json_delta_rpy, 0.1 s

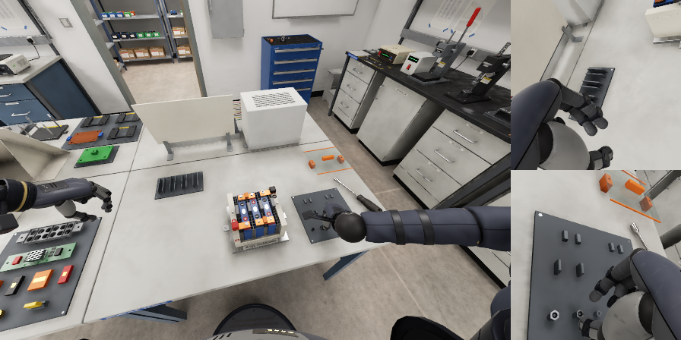R 420 -272 51, 0 0 -100, 94 -34 0, 9, tips 15 30 124, 15 64 126, 6 43 74, -10 40 66, -21 39 59. L 393 400 243, -1 0 -100, -82 57 0, 19, tips 15 -30 124, 24 -64 125, 7 -64 125, -10 -40 66, -22 -39 60. Base. Camera 129 -4 675, 67 -4 -74, -5 -100 0

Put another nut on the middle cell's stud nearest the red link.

{"right": {"position": {"x": -0.9, "y": 0.1, "z": -7.5}}}
